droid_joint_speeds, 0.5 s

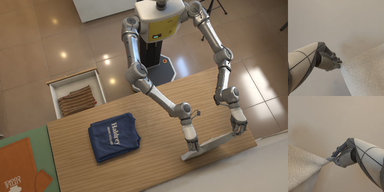R joints 101 37 -117 67 17 -46 129, 957 -129 1216, 71 0 -70, 69 -21 69, 0, tips 19 55 131, 28 61 137, 6 48 131, -11 51 132. L joints 67 28 -42 64 6 -37 61, 958 130 1220, 69 -18 -70, -71 0 -70, 0, tips 18 -46 135, 30 -54 136, 6 -54 135, -11 -51 132. Torso joints 772. Base. Camera 967 -447 2459, -31 11 -94, 34 94 0

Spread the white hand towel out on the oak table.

[-0.08, 0.12, -0.02, 0.40, -0.22, -0.31, 0.20, 1.00, 0.000, 0.000, 0.000, 0.000, 0.000, 0.000, 0.000, 0.000, 0.000, 0.000, 0.000, 0.000, -0.32, 0.05, 0.05, 0.41, -0.25, -0.14, 0.12, 1.00, 0.000, 0.000, 0.000, 0.000, 0.000, 0.000, 0.000, 0.000, 0.000, 0.000, 0.000, 0.000, 0.001, 0.000, 0.000, 0.000]
